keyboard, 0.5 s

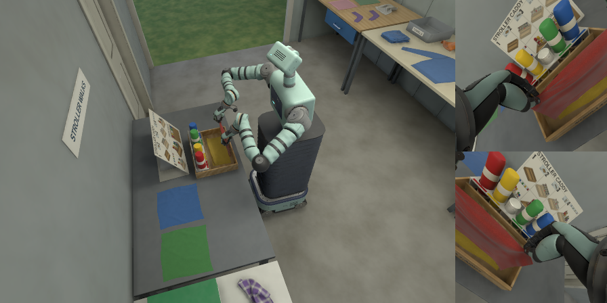R -130 1171 1233, 0 100 0, -97 0 -24, 0, tips 13 40 101, 17 45 104, 4 45 104. L -83 1177 1042, 0 100 0, 97 0 24, 0, tips 14 -35 103, 19 -47 105, 4 -45 104. Base. Camera 1356, -5 77 64, 100 7 0

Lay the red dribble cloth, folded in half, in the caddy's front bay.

R> d7 f27 w2 L> d8 f28 w2
